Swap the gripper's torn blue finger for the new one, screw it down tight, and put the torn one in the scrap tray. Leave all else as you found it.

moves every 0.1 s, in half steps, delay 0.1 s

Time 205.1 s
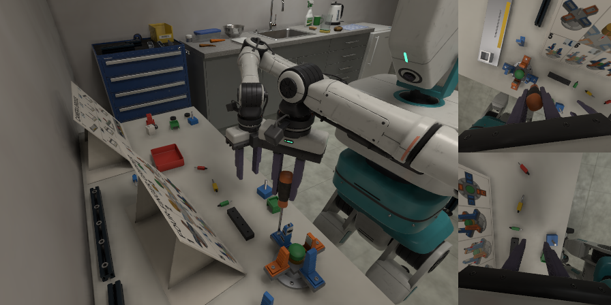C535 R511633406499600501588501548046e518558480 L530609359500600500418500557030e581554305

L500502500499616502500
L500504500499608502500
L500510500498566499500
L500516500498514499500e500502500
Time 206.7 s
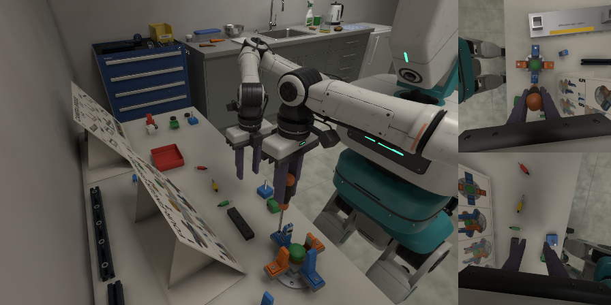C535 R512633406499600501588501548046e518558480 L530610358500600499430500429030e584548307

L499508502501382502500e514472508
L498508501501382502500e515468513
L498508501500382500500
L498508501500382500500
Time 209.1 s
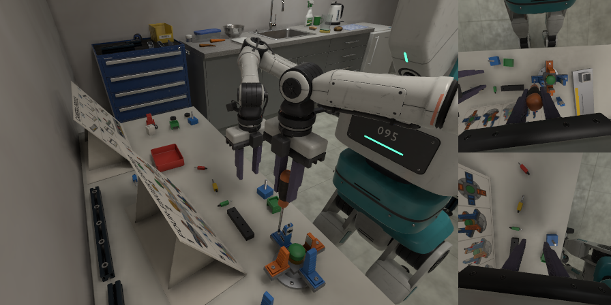C535 R511633406499600501588501548046e518558480 L530608359500600500547500412030e589537311

L501500498500614500500
L501500498500614500500
L498500499500616500500e488524490
L498500499500616500500
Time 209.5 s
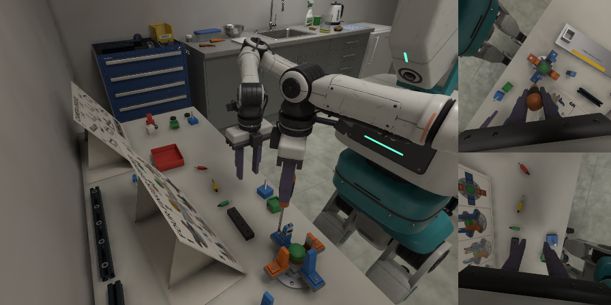C535 R511633406499600501588501548046e518558480 L530608358499600500451500413030e585545307

L500500500500616500500
L500500500500616500500
L498500499498616499500
L498500499498616499500e489518501
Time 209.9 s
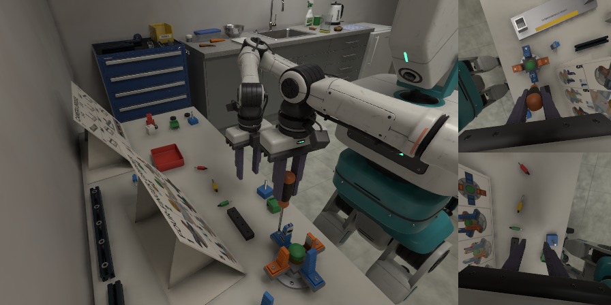C535 R511633406499600501588501548046e518558480 L530608358500600500401500483030e583551305

L499500502500614500500
L499500502500614500500
L498502499500616500500
L498500501500616500500
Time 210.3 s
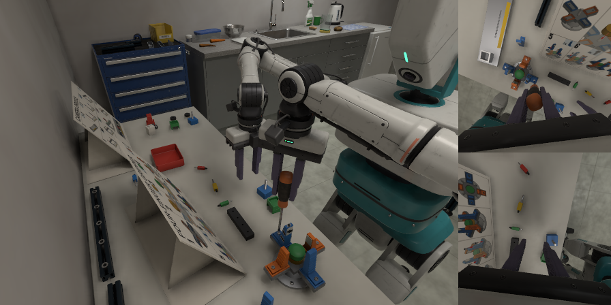C535 R511633406499600501588501548046e518558480 L530609358500600500425500566030e581556305

L499500502498616499500
L502504501498608499500e496512501
L499512502500566500500
L500516500500514500500
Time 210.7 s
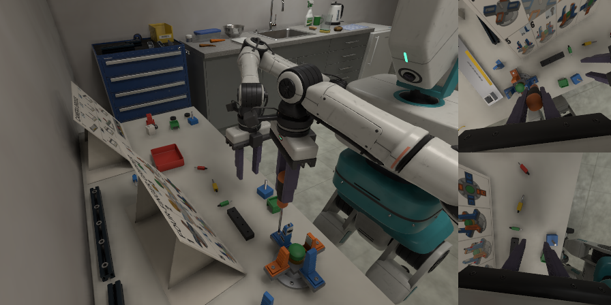C535 R511633406499600501588501548046e518558480 L530610359500600500487500599030e579559305

L500512500500454500500
L500510500500406500500
L501508498500386500500
L501508498502384501500
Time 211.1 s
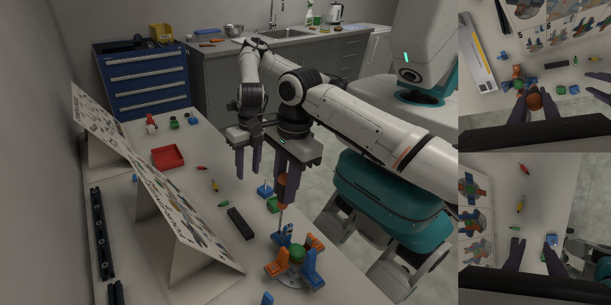C535 R512633406499600501588501548046e518558480 L530610359500600499445500583030e580558305

L501510498502382501500
L500510500500382500500e510480501
L500510500500382500500e510476503
L500510500502382501500e510478501
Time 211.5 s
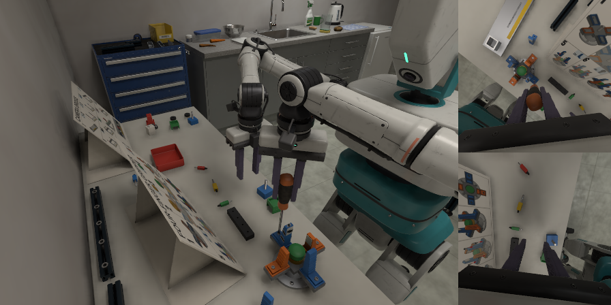C535 R512633406499600501588501548046e518558480 L530610358500600499400500499030e582553305

L502510501502382501500
L501510502502382501500
L501510502500382500500
L499510502500382500500
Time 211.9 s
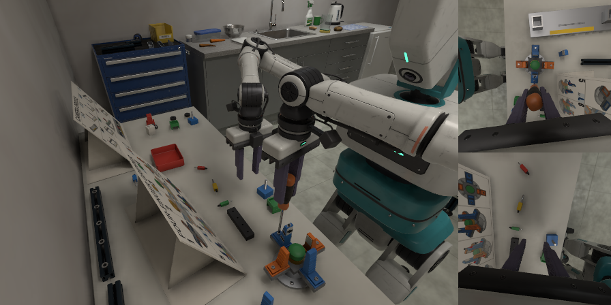C535 R512633406499600501588501548046e518558480 L530610358500600500430500429030e584549306

L499510502500382500500
L499510502502382501500e514472510
L499508502501382502500
L499508504499382502500
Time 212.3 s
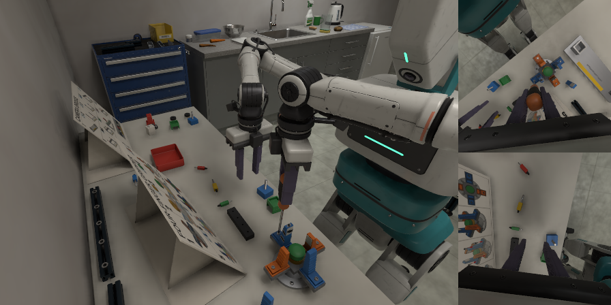C535 R512633406499600501588501548046e518558480 L531610358500600500522500402030e587542309

L497508503500382500500
L498508501500382500500
L498508501499382502500
L498508501499382502500e516468524
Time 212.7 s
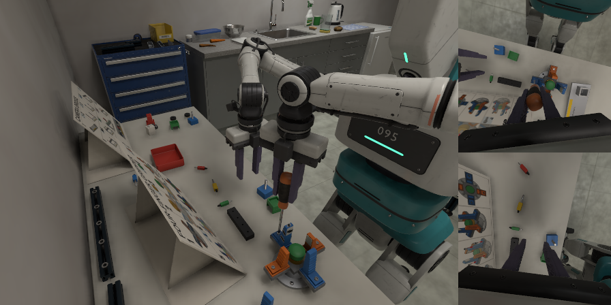C535 R512633406499600501588501548046e518558480 L530610359500600500584500446030e588537312

L498508501499382502500e517468528
L498508499500390500500e514472529
L498508499500432500500
L498508499500476500500
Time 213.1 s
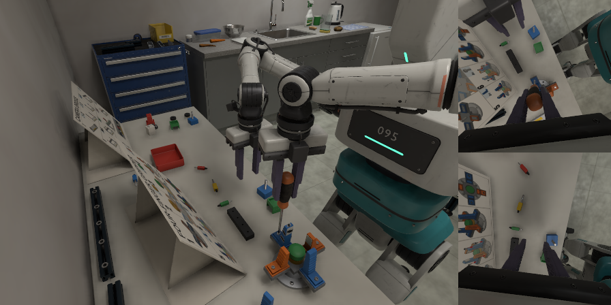C535 R512633406499600501588501548046e518558480 L530610359500600500597500526030e592530319

hold
L500508500
L500506500
L500490500
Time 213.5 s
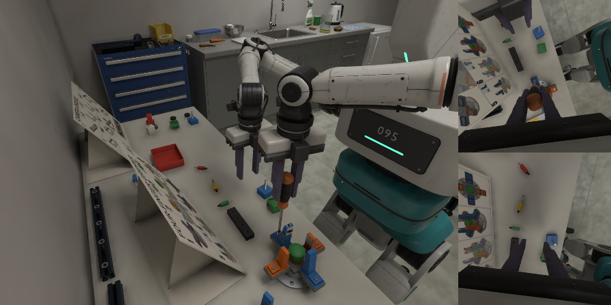C535 R512633406499600501588501548046e518558480 L530610359500600500596500528030e592530319

R501500498500500500493 L502474501
R507494483 L515462506499498502500
R514490467500500500486 L533462510
R521484444 L562466510500500500500
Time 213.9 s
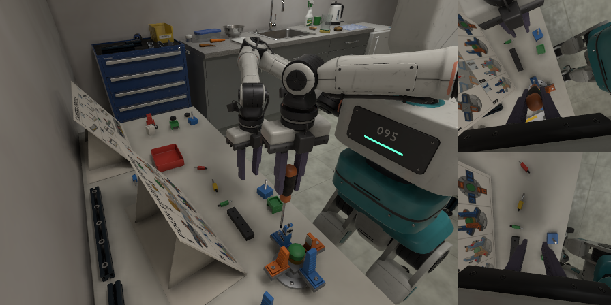C535 R513632402499600501588501548032e517556476 L534603360499600500596501528030e596527319

R529478423500500500494e489458419 L586468507
R536472408 L599472496
R538470401500500500493 L605474483
R538474399 L603476468
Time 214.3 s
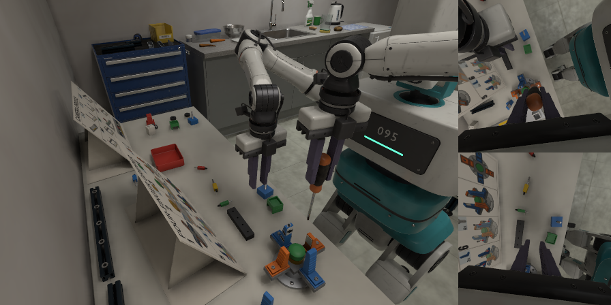C535 R519627386499600501588501548019e515549462 L551598360499600500596501528030e607521314

R540476401 L599476454
R535482410 L589476439
R529494425 L579476425
R519514449 L558478411
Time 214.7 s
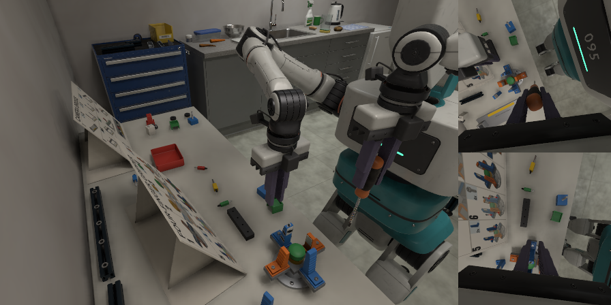C535 R527622365499600502588500548019e516543439 L572592349499600500596501528030e628519302

R510530472 L538478401
R503540488 L508480402e528546442
R499540498 L484486412
R498524499 L471492435
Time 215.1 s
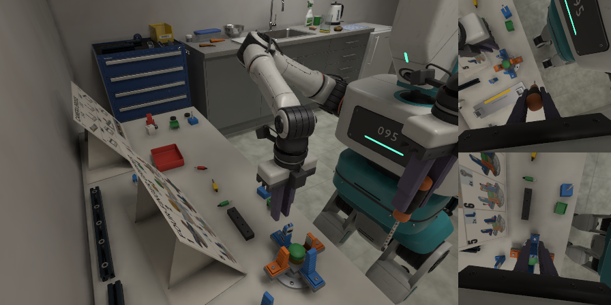C535 R529629359499600502588500548019e516545431 L578588328499600501596501528030e641528288

R499508502 L470496460
L481498480
hold
R500500500
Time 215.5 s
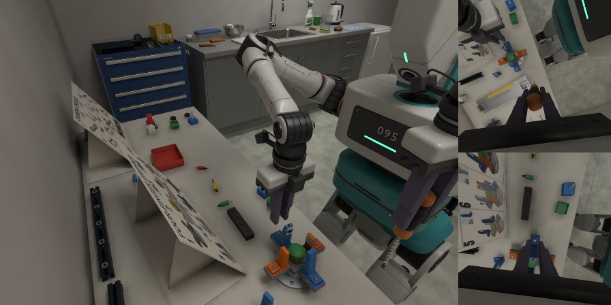C535 R529631360499600501588500548019e516546431 L573587321500600500596500528030e638530285

L500500500
hold
hold
R500516500
R502536501
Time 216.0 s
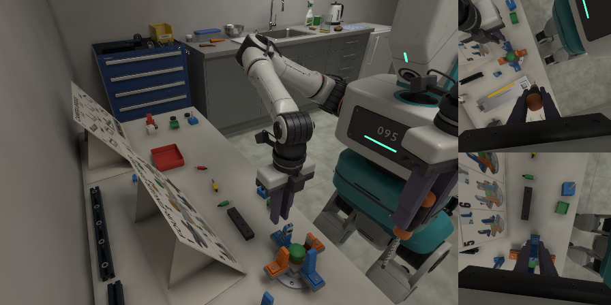C535 R529632359499600501588500548019e515547430 L573587321500600500596500528030e638530285

R502550501
R501554498
R500546500
R501534502
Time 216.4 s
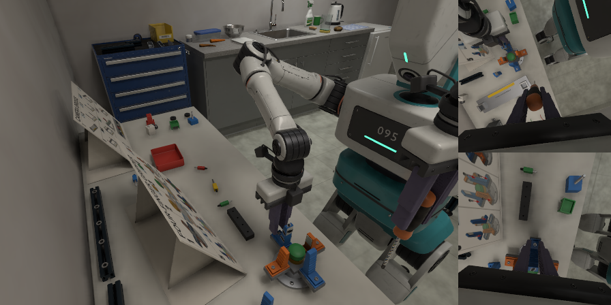C535 R529643360499600502588500548019e513551428 L573587321500600500596500528030e638530285

R500516500498500499500
hold
R500500500
R500500500500500500481
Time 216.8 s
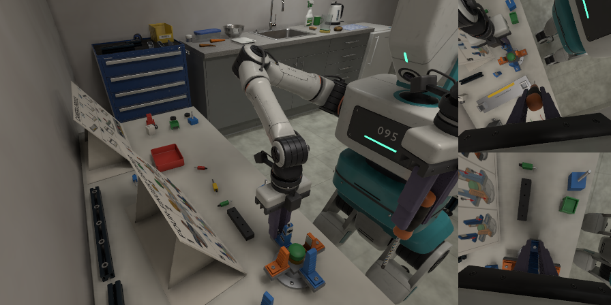C535 R530646360499600501588500548019e513552428 L573587321500600500596500528030e638530285

hold
hold
hold
hold
hold
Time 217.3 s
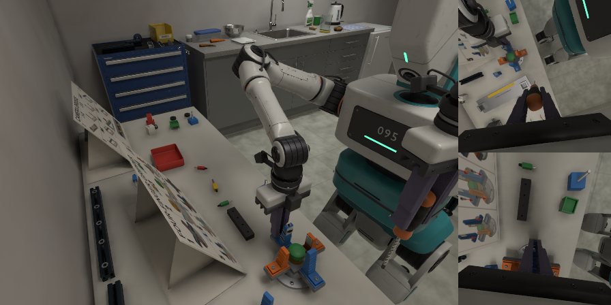C535 R530646360499600501588500548008e513553428 L573587321500600500596500528030e638530285

hold
hold
R500480500e508484502
R498460501
R488454507
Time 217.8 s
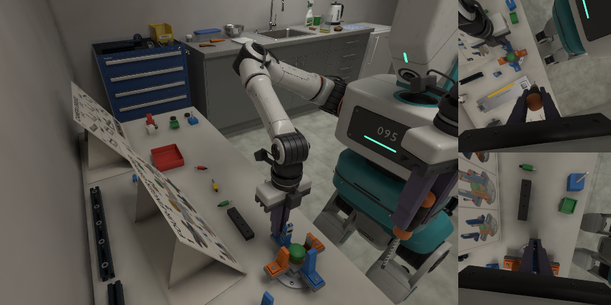C535 R529641360499600501588501548008e514550429 L573587321500600500596500528030e638531285

R470460516
R441478530
R420500543
R425530542
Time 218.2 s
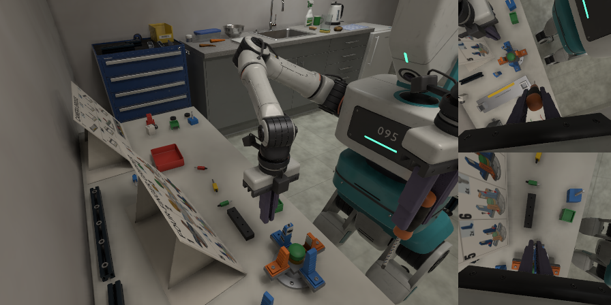C535 R517636366500600500588500548008e512550438 L573587321500600500596500528030e638531285

R443552531
R468554516
R488544507
R498524501
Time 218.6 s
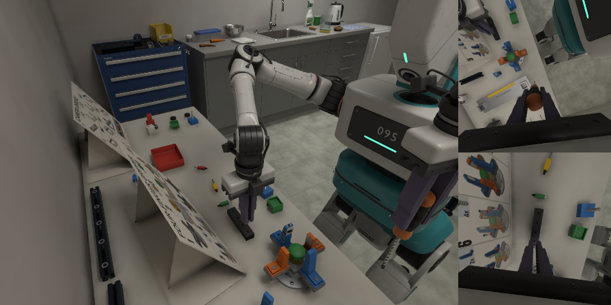C535 R509647370500600501588500548008e510556441 L573587321500600500596500528030e638531285

R502508501
hold
R500500500
hold
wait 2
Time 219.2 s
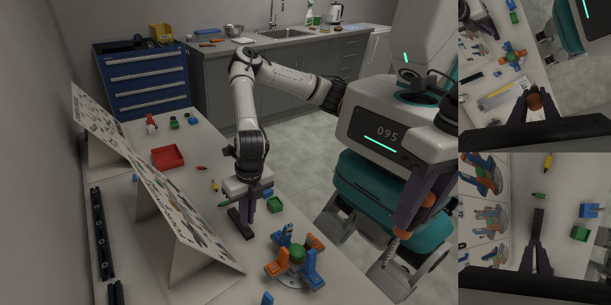C535 R509648371499600501588500548008e509557441 L573587321500600500596500528030e638531285

R500514500
R499526498
R499528498
R500522500
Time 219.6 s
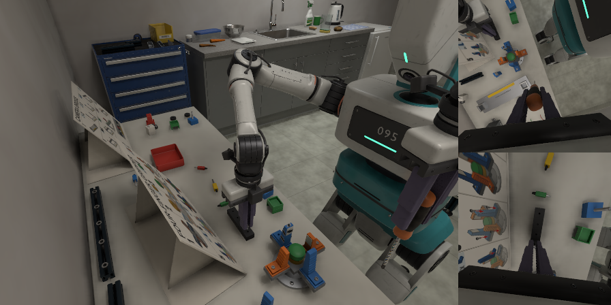C535 R509652370499600501588500548008e509558441 L573587321500600500596500528030e638531285

R502518501
R500514500
R500514500
hold
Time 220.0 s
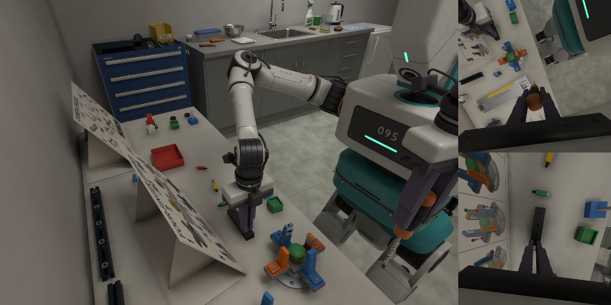C535 R509654370499600501588501548008e508559440 L573587321499600500596501528030e638530285

hold
R500508500
R502504499
hold
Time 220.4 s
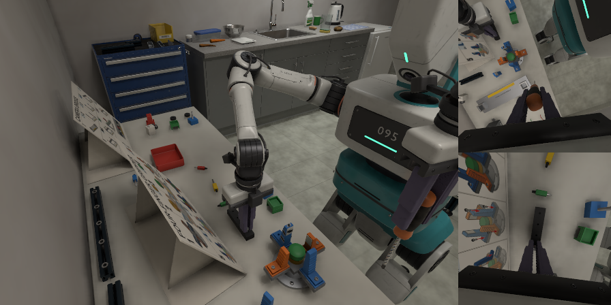C535 R509654370499600501588500548008e508559440 L573587321500600500596500528030e638531285

R504504501
R503504505
R500504506
R496502505
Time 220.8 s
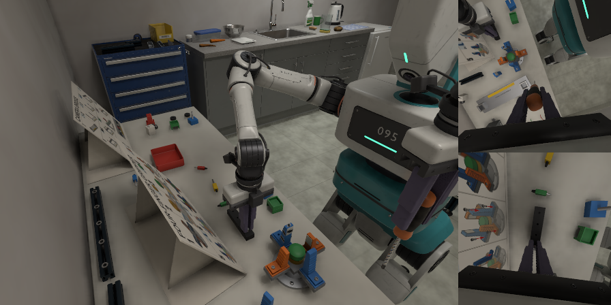C535 R510654370499600500588501548008e508560440 L573587321500600500596500528030e638531285

R494500505
R493500502
hold
R494500498
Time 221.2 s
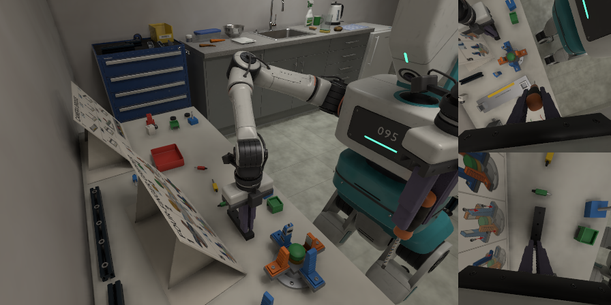C535 R510654370500600500588500548008e508560440 L573587321500600500596500528030e639531285

R496500499
R499500498
hold
R498504499
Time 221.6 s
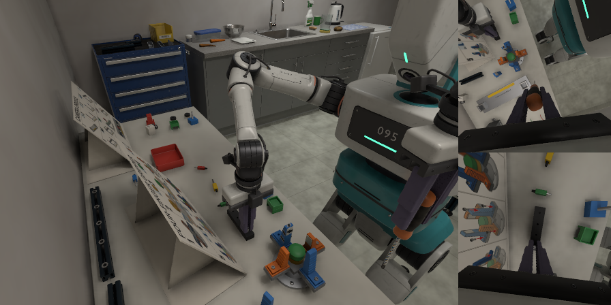C535 R510654370500600501588500548008e508560440 L573587321500600500596500528030e638531285

R498508501
R497508503
hold
hold
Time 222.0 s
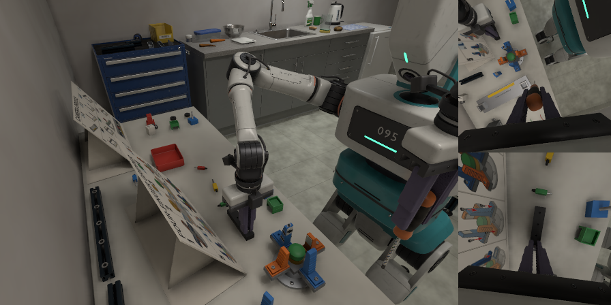C535 R510655370500600500588500548008e508560440 L573587321500600500596500528030e638531285

R498502501500500500518
hold
R498500501
hold
R500496500501500502505
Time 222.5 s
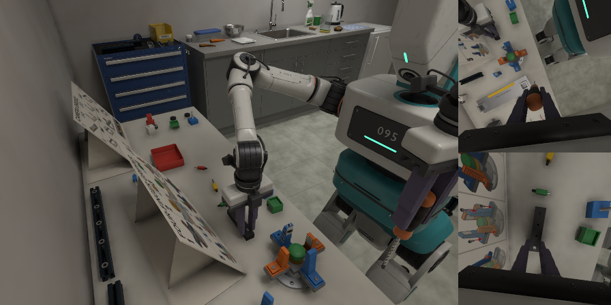C535 R509655370500600500588500548026e508560440 L573587321500600500596500528030e638531285

R500482500
R502464499500500500505
R513442491
R529426479500500500505e515460490
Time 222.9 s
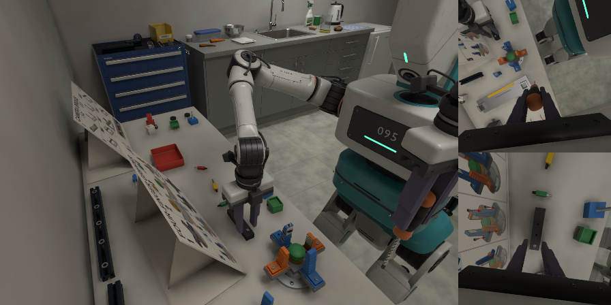C535 R509651370499600501588501548036e509558441 L573587321500600500596500528030e638531285

R548422466e523452473
R559424455500500500505
R567432451
R567442451501500498500
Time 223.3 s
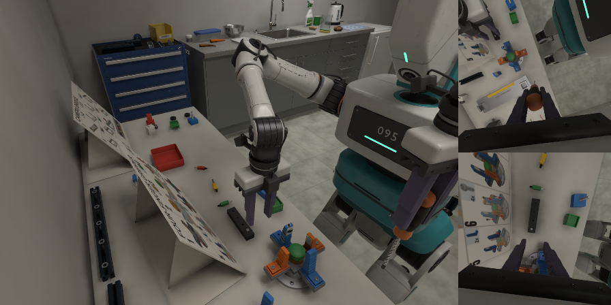C535 R519635363499600500588501548046e513549436 L573587321500600500596500528030e638530285

R559466457
R548492466
R529524479
R514546489
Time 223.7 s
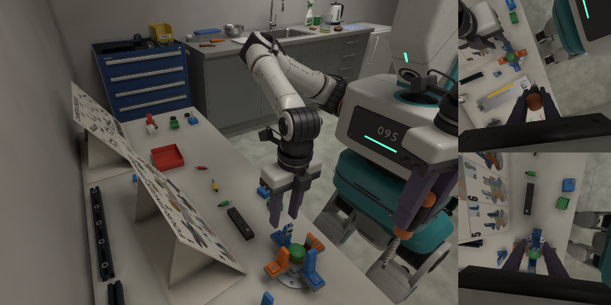C535 R533627353499600501588500548046e518545424 L573587321500600500596500528030e638530285

R506550495
R502538499500500500460
R499520502500500500460
R498506501498500499460
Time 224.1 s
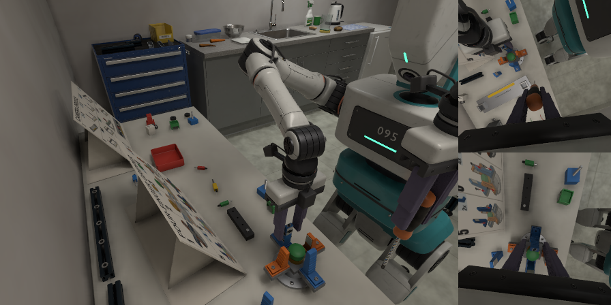C535 R534637352499600501588500548046e517548422 L573587321500600500596500528030e638530285

hold
R500500500500500500467
hold
hold
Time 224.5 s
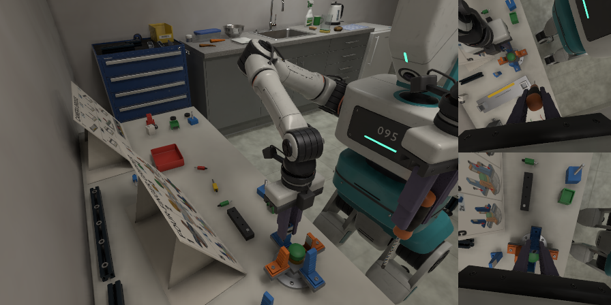C535 R534637352500600501588500548021e517548422 L573587321500600500596500528030e638530285

hold
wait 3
R500478500
R499456502
R494450515
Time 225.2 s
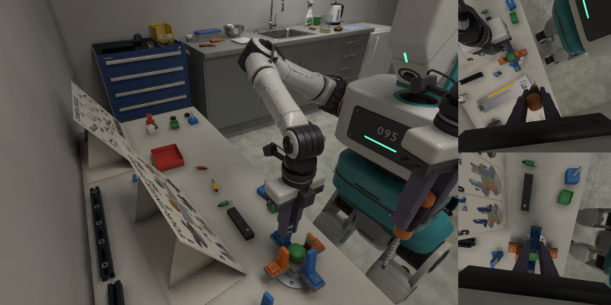C535 R534634352499600500588500548021e517547423 L573587321500600500596500528030e638531285

R483454535
R468466566
R454478591
R448490605
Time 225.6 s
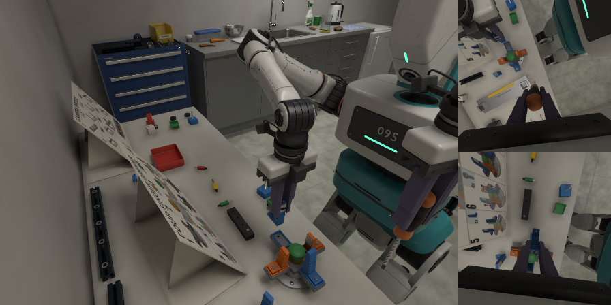C535 R528625363499600500588501548021e517544433 L573587320500600500596500528030e638531285

R447498609
R447508609
R445516607e506530606
R445530607e512536602
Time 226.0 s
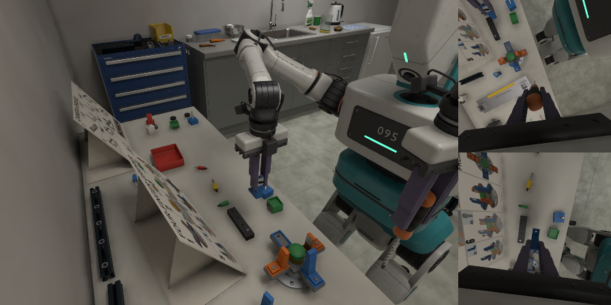C535 R515626390500600500588501548021e515550465 L573587321500600500596500528030e639531285

R449544600
R459562582
R470578558
R485574531
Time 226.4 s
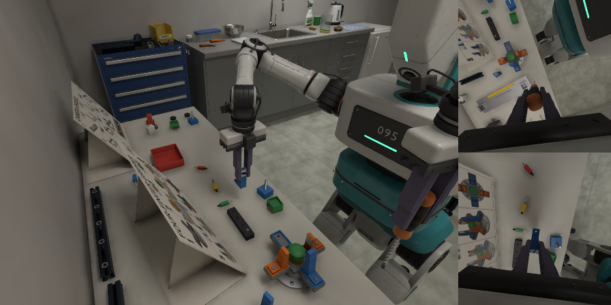C535 R506639408500600500588500548021e518561481 L573587321500600500596500528030e638530285

R495558511
R499540502
R500526500
R501514498
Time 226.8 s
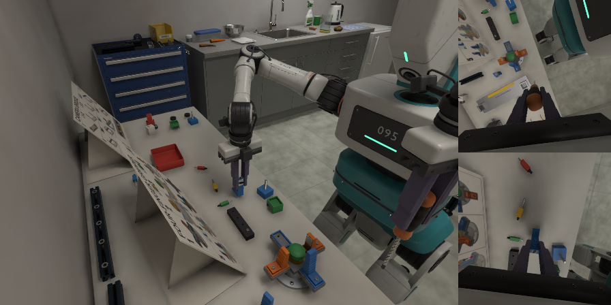C535 R505648409500600501588500548021e517564482 L573587321500600500596500528030e638530285

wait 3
R500498500500500500525
hold
R500500500
hold
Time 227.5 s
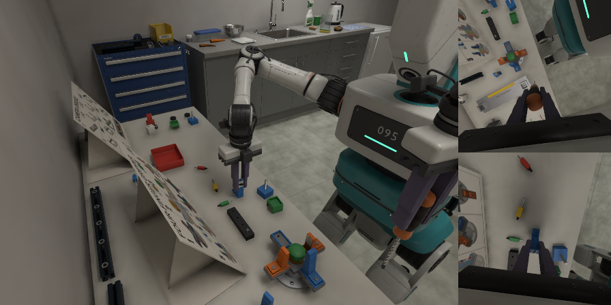C535 R506649409499600501588500548021e516565481 L573587321500600500596500528030e638530285

hold
hold
R500488500
R500468500e506484500
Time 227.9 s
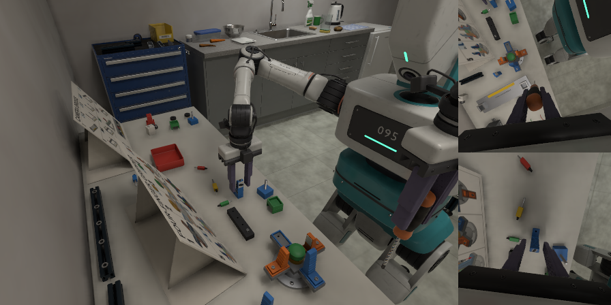C535 R505649409499600501588500548046e516565481 L573587321500600500596500528030e638530285

R500450500
R501438498500500500505
R503442482500490500503
R507456454500474500500
